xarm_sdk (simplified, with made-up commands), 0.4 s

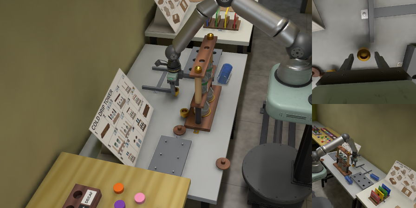R 599 26 61, 0 0 -100, 0 -100 0, 64. Camera 178 1348 1217, 28 -69 -67, -95 -30 -8
arm.set_servo_cartesian([599.0, 25.9, 60.7, 179.9, 0.1, 0.2])
arm.set_gripper_position(496)

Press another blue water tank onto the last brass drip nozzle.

arm.set_servo_cartesian([599.2, 26.9, 46.4, 179.9, 0.0, 0.3])
